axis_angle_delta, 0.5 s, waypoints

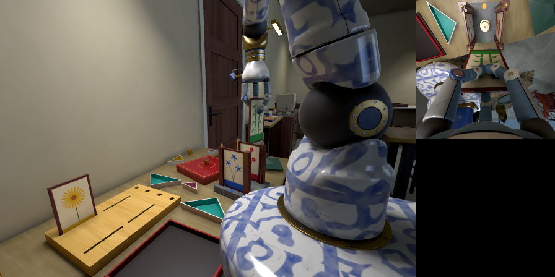R 264 -275 313, -4 0 -100, -71 -71 3, 1, tips 0 -7 146, 6 2 146, -10 6 147. Base. Camera 93 342 364, 49 -84 -23, -87 -49 -3

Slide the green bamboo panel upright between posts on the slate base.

position: 0.2 0.0 -11.4; rotation: -0.24 0.72 0.65 1.4; gripper: 1.1; thumb: 0.0 1.6 -0.9; index: -2.2 -1.2 -1.6; middle: 2.2 -1.2 -1.5
base: 0.0 0.0 0.0
